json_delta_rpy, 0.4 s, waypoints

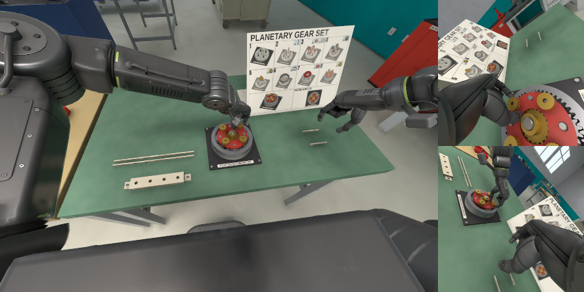R 351 -341 181, 1 0 -100, 82 58 1, 25, tips 12 13 105, 12 66 106, 5 36 62, -9 33 55, -18 33 50. L 459 -123 82, -1 1 -100, -53 85 2, 16, tips 13 -19 104, 14 -59 106, 6 -37 53, -9 -35 48, -18 -35 43. Base. Head -7 57. Camera 122 -10 481, 54 -6 -84, -12 -99 0

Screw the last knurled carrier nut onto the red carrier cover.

{"right": {"position": {"x": 0.7, "y": 0.1, "z": 0.1}, "thumb": {"thumb_x": 0.1, "thumb_y": 1.0, "thumb_z": 0.0}, "index": {"index_x": 0.0, "index_y": -0.8, "index_z": 0.0}, "middle": {"middle_x": -0.3, "middle_y": 0.6, "middle_z": -0.3}, "ring": {"ring_x": -0.1, "ring_y": 0.0, "ring_z": 0.0}, "little": {"little_x": 0.2, "little_y": 0.0, "little_z": 0.1}}, "left": {"position": {"x": 1.1, "y": -0.9, "z": 1.5}, "rotation": {"roll": -0.9, "pitch": -0.8, "yaw": 52.2}, "grip": 0.13, "thumb": {"thumb_x": 0.0, "thumb_y": -4.2, "thumb_z": 0.0}, "index": {"index_x": -1.0, "index_y": 2.8, "index_z": -0.6}, "middle": {"middle_x": -1.0, "middle_y": 0.5, "middle_z": 9.4}, "ring": {"ring_x": 0.0, "ring_y": 1.3, "ring_z": 7.7}, "little": {"little_x": 0.9, "little_y": 1.6, "little_z": 6.6}}, "base": {"forward": -0.3, "left": 0.1, "turn_left": 0.1}}
